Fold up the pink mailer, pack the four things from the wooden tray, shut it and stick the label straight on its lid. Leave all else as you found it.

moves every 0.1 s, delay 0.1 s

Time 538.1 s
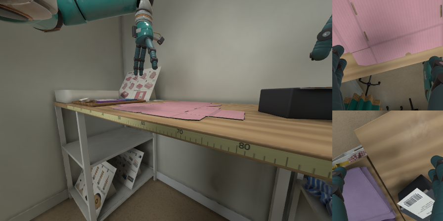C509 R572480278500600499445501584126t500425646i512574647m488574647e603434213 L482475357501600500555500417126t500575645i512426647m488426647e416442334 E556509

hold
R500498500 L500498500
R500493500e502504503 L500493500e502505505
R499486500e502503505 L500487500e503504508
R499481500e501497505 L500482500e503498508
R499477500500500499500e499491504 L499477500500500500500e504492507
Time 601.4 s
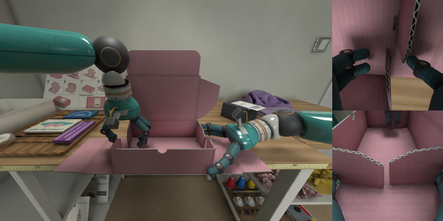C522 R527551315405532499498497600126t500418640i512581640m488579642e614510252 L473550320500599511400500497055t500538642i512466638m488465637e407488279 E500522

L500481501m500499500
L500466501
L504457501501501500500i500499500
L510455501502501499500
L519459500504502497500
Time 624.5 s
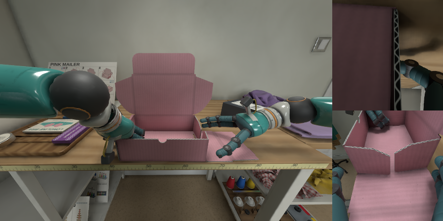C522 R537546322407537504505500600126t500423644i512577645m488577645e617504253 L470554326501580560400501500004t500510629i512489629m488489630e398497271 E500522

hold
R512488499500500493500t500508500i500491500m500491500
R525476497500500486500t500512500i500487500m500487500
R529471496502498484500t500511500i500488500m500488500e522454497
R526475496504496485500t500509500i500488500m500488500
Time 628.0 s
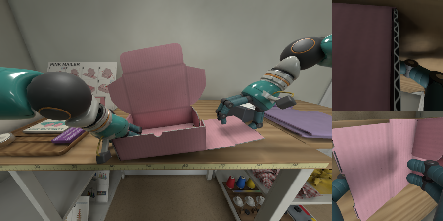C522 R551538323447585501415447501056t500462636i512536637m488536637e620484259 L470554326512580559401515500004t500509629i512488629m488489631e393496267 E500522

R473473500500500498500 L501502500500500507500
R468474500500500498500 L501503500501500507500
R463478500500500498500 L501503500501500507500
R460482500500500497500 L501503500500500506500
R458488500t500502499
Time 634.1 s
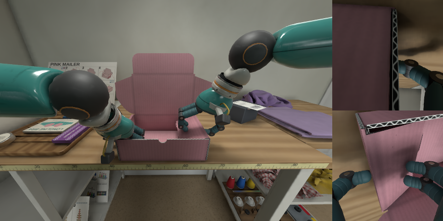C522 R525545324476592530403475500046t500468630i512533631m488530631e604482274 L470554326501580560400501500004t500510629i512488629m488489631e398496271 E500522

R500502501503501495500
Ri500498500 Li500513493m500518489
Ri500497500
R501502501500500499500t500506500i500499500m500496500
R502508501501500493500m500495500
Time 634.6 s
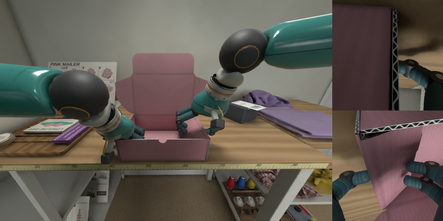C522 R525545325481593533402480501044t500470630i512533631m488530631e603482275 L470554326501580560400501500004t500510629i512488629m488489631e398496271 E500522

R502514501502500488500t500503500m500495500
R502516500502500486500t500502499i500496499m500498499
R502517500502500487500
R502516500501500489500t500502499
R502512501500501491500i500497500m500499500
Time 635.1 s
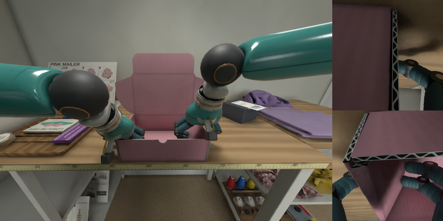C522 R526552325500593536400500500037t500474629i512530630m488526630e596483279 L470554326501580560400501500004t500510629i512489629m488489631e398496271 E500522

R502506501500500494500
Rt500501500
Rm500498500
Rt500501500i500498500
R500501500t500502500
Rm500498500
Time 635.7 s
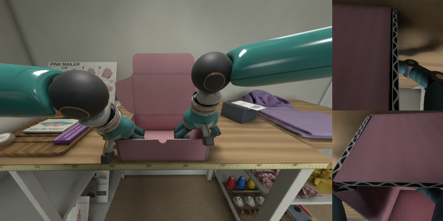C522 R527554325507593536400507500033t500476629i512528630m488525630e592484281 L470554326501580560400501500004t500510629i512489629m488489631e398496271 E500522

R501501500499500501500i500498500m500498500
R502501500498500503500t500502500i500498500m500497500
R502500500498501504500t500503499i500497499m500497499
R502499501500500505500t500503499i500497499m500496499
R503499501500500505500t500503498i500496499
R503499501500500506500t500503499m500495499
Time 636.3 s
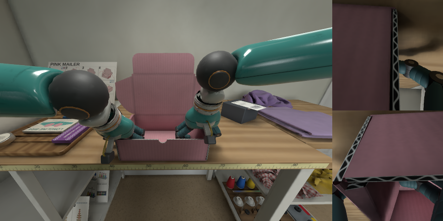C522 R527554325502594534400502501029t500478628i512526630m488523630e594485279 L470554326501580560400501501004t500510629i512489629m488489631e398496271 E500522

R503499500500500506500t500503499i500496499
R504499500500500505500t500504499i500495499m500494498
R504499500500500505500t500504499i500495499
R504500501500500505500t500504499i500494498m500493497
R503500501500500505500t500504499i500493498m500492497
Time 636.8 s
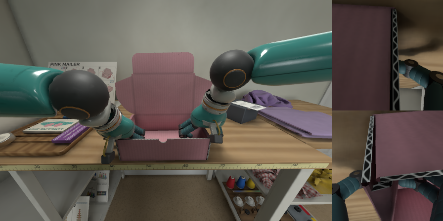C522 R528554325492594534400491501024t500482627i512524630m488522630e600485276 L470554326502580560400501501004t500509629i512488629m488489631e398496271 E500522

R503500500500500504500m500491497
R503500500t500505498i500492497m500490496
Rt500506498i500492497
Ri500491496m500489495 L498503501500499501500
Rt500507497
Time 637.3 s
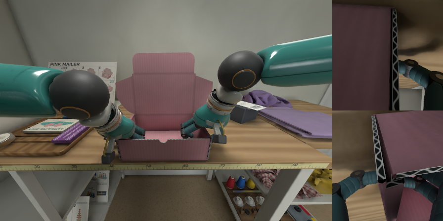C522 R529554324487593534401486500022t500483628i512523630m488521631e603486274 L471554326501580560400501501004t500509629i512488629m488489631e398496272 E500522

Ri500490496m500488495
Rt500508496
Rt500509496i500489496m500487494
Rt500508496i500490496m500488495
R498501501500500495500t500503498i500497498m500495498
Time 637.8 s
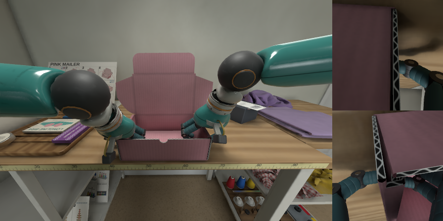C522 R529554325487593534401486500020t500483628i512521630m488520631e603486274 L471554326501580560400501500004t500509629i512488629m488489631e399496272 E500522

R493502501500500489500t500499500i500502500m500502500
R492502500500500486500t500497500i500504501m500504501e472495516
R494503499500500487500t500497500i500505501m500506501e475495513
R496503500500500492500 L499503500
Ri500502500m500502500
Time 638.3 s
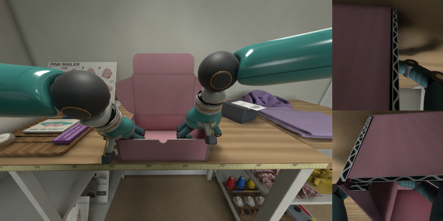C522 R527555325505594534400506501028t500479629i512524630m488523631e592484281 L470554326501580560400501500004t500509629i512488629m488489631e399496272 E500522

R498501499500500499500t500502499
Ri500501500
R498501500
Rt500500501m500498500
R499501500500500501500t500499501m500495500
R500500500500500503500t500499501
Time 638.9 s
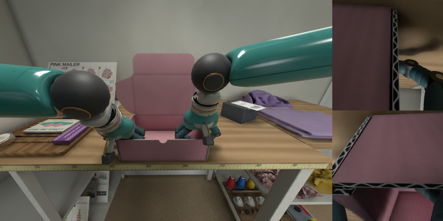C522 R527555325507594534400507501030t500477629i512526630m488523631e591484281 L470554326501580560400501500004t500509629i512488629m488489631e398496272 E500522

R501500500500500504500t500505498i500496499m500496498
R502499500500500504500t500513494i500490497m500491495
R502499500500500505500t500519489i500484493m500485491
R501499500500500506500
R501499500500500506500t500517491i500487494m500485493
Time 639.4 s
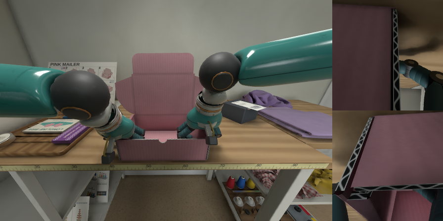C522 R528555325500594534400499501018t500483627i512519628m488518629e597485278 L470554326501580560400501500004t500509629i512488629m488489631e398496271 E500522

R500498500500499506500t500515493i500490496
R499498500500499506500t500514494i500491497m500488495
R499498500500500506500t500513494i500492498m500489496
R499499500500500505500t500514493i500490496m500487495
R500499500500500504500t500515492i500489495m500486494
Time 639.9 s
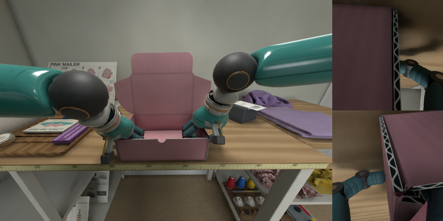C522 R529554325490593534401489501005t500490626i512512627m488512629e602485275 L470554326501580560400501500004t500510629i512489629m488489631e398496271 E500522

R499499500500500503500t500516491i500487493m500484492
Rt500516490i500486492m500483491
hold
hold
R499499500506501497500t500515490i500487491m500485491
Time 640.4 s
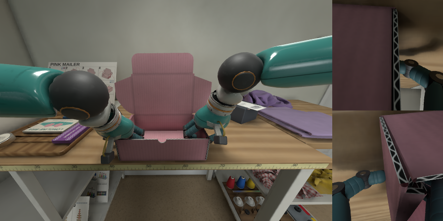C522 R529554325488593534401487500005t500490628i512511629m488512631e603485275 L470554326501580560400501500004t500510629i512489629m488489631e398496271 E500522

R499499500511502494500t500512493i500490493m500488493
R499500500513502494500t500509496i500492495m500491495
R499500500514501495500t500505498i500495497m500494497
R500500500515500496500t500504499i500497498m500496498
R500501500514500496500t500503499i500498498m500497498
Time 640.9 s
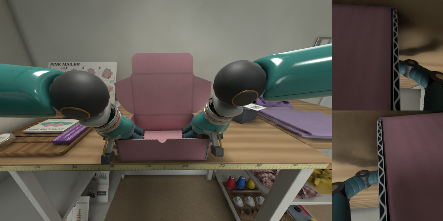C522 R529554325498585553400497501005t500489629i512511628m488511631e600488275 L470554326501580560400501500004t500510629i512488629m488489631e398496271 E500522

R500503500510500498500t500502499i500499499
R500505501505500499500t500502499i500499500m500498499
R500508501504500500500t500502499i500500501m500499499
R500510501504501500500
R501511501t500502498i500502502m500498498
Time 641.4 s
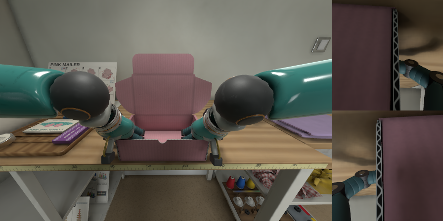C522 R529554326499578563400499500006t500488630i512511628m488511631e600491274 L470554326500580560400501500004t500510629i512489629m488489631e398496272 E500522

R501511501503500499500
Rm500498499
hold
R501511501
R501511501505501499500t500502499
R501512501m500499499
R501513501
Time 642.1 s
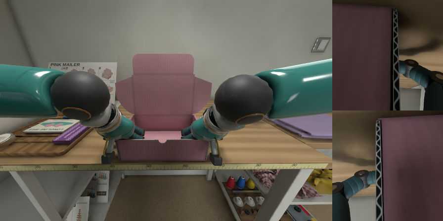C522 R529554326499578562400499500007t500487629i512513630m488511631e600491275 L470554326500580560400501500004t500510629i512489629m488489631e398496272 E500522

R501514501505501499500
hold
R501514501506501498500
hold
hold
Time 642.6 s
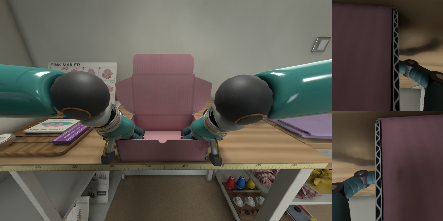C522 R529554326499578563400499500008t500487629i512513630m488511630e600491275 L470554327500580560400501500004t500510629i512489629m488489631e398496272 E500522

hold
R501507501503501499500t500504498i500499500m500498499e498503500 L500502500
R499502501501500500500t500510494i500494497m500493496 L499501501
R494500505t500517489i500489494m500487493 L493500504
R487500510t500519486i500487492m500485491 L487500509
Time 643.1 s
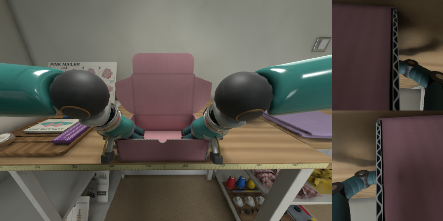C522 R528554326498579561400498499004t500489629i512510629m488510630e599490275 L469553327500580559400500500004t500509629i512488629m488489631e397496271 E500522

R481500513 L481501513
R477501514t500519486i500487493m500483490 L478501515t500485489i500510494m500515491
R476501515501500500500 L477502515t500486490i500509495m500514492
R475501516 L477502516t500484488i500510494m500516490
R476501516 L477502515500499500500t500483487i500512493m500517489
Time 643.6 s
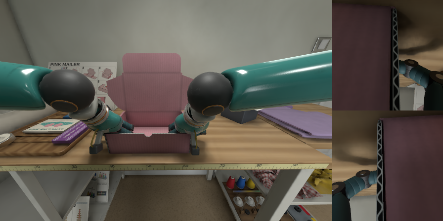C522 R518554333499578562400499500004t500489629i512510629m488510630e590491279 L459553334500580560400501500004t500510629i512489630m488489631e392493268 E500522

R477501514 L478502514t500482486m500518489
R480501512 L481502512
R483501510 L484502510
R490501506 L491502506
hold
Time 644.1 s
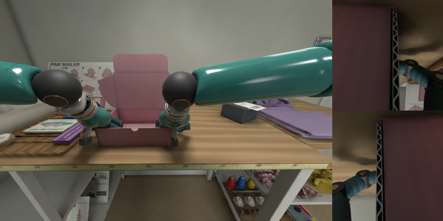C522 R508554341499578562400499500004t500489629i512510629m488510630e578493283 L448553341500580560400501499004t500509629i512489629m488489631e387489265 E500522

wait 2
Rt500510493i500493496m500491495 Lt500490494i500507497m500510495
Rt500501500i500499500m500499500 Lt500501500i500501500m500501500
Rt500498500i500501500m500501500 Lt500502500i500499500m500499500
Rt500497500i500503500m500503500 Lt500503500i500497500m500497500
Rt500497499i500504499m500504499 Lt500503500i500496500m500496500
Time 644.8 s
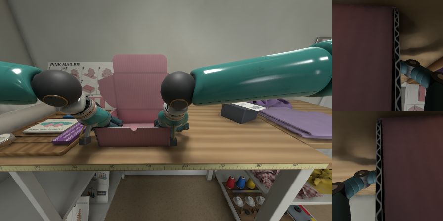C522 R507554341498578562400498499008t500486630i512512630m488512631e577493283 L448554341500580560400501499008t500512629i512487630m488487631e387489265 E500522

Rt500492500i500508500m500508499 Lt500508500i500492500m500492500
Rt500487501i500513501m500512500 Lt500514501i500488501m500489500
Rt500490501i500510501 Lt500511501i500491501
Ri500506501
Rt500499499 Lt500502500
